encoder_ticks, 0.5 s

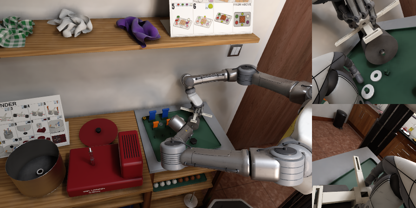R joints 71 30 -74 65 110 -101 -121, 624 -153 912, -2 -4 -100, -98 18 1, 18, tips 15 28 133, 17 77 135, 7 48 68, -11 46 60. L joints 64 38 -95 93 48 -23 31, 633 3 839, 0 -8 -100, -49 87 -7, 25, tips 15 -22 122, 17 -79 123, 7 -47 80, -11 -44 71. Torso joints 810. Base. Camera 176 842 1915, 46 -58 -67, -74 -67 7
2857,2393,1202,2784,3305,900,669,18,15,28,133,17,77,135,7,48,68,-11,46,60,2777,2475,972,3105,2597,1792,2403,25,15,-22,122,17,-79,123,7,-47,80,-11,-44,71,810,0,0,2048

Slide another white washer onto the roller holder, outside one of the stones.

2859,2395,1203,2789,3306,899,672,4,16,68,115,23,34,116,7,49,68,-11,46,61,2805,2493,962,3136,2598,1787,2429,25,16,-22,122,17,-79,123,7,-47,80,-11,-44,71,810,0,0,2048
